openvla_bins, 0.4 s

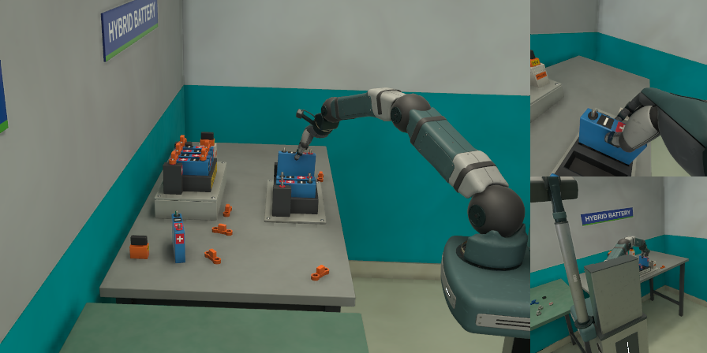R 107 -72 2070, -47 82 32, 9 -32 94, 10, tips 16 29 124, 15 63 125, 7 44 63. Base. Camera 798, 3 -94 -35

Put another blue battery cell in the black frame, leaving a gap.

128 138 132 129 128 128 0 128 128 128 128 128 128 128 128 128 128 128 128
